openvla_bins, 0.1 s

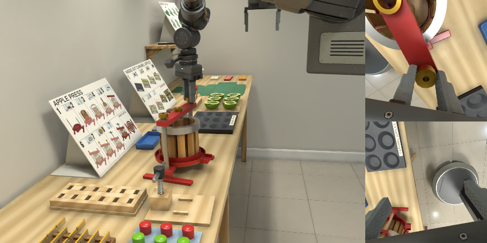R 320 -378 1421, 5 96 29, 99 -1 -13, 110. L 24 -84 1247, 4 96 29, -49 -23 84, 29. Base. Camera 511, -5 -96 -29

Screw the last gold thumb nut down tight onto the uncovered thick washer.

128 128 128 128 128 128 255 128 128 128 130 168 140 0 128 128 128
